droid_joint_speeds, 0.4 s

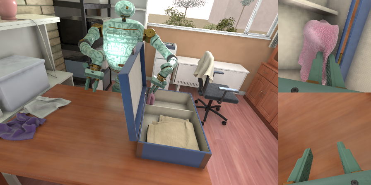R joints 83 7 -75 52 70 -90 -91, 702 -109 222, 51 -15 -85, -29 -96 0, 47. L joints 52 46 -43 81 109 -101 -130, 537 293 144, 9 -38 -92, -6 -93 38, 9. Torso joints 361. Base. Camera 1480 196 709, -85 0 -52, -5 99 9

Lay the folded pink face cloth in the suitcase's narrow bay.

[0.00, 0.00, 0.00, 0.00, 0.00, 0.00, 0.00, 0.57, -0.08, -0.01, 0.07, -0.25, -0.04, 0.07, -0.32, 0.96, 0.000, 0.000, 0.000, 0.000]
